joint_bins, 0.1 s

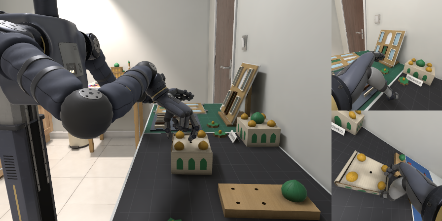R joints 62 31 -76 119 31 -100 87, 490 -77 116, 0 0 -100, 98 -18 0, 52, tips 15 14 124, 24 81 125, 7 81 125, -10 40 66, -22 39 58. L joints 7 44 -42 132 142 86 -57, 498 257 139, 81 -8 -58, -38 -83 -41, 96, tips 15 20 118, 21 -114 119, 4 -115 121, -13 -115 117, -29 -113 96. Torso joints 677. Base. Camera 532 -797 378, -12 96 -24, 99 11 -2

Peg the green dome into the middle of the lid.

131 132 132 122 131 134 118 196 128 128 128 128 128 128 128 128 128 128 128 128 129 128 129 128 128 128 128 128 128 128 255 128 128 128 128 128 128 128 128 128 128 128 128 128 128 128 128 128 128 128
